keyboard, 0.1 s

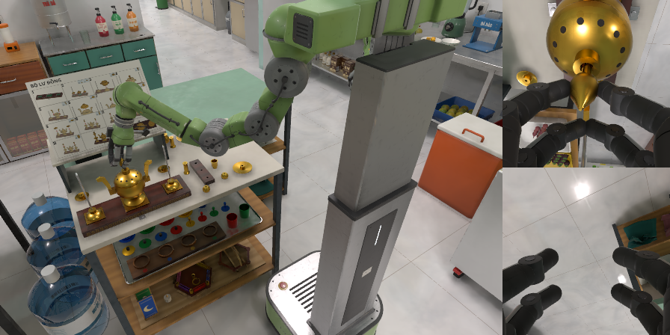R 487 667 1460, -3 97 24, -99 0 -13, 45, tips 18 -31 147, 18 31 147, -18 30 147, -18 -31 147. L -482 682 932, -34 93 -14, 52 6 -85, 19, tips 18 15 147, 18 -20 147, -18 -5 143, -18 5 143. Base. Camera 901, -2 61 79, 100 3 0

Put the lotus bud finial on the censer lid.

L> f2 x15
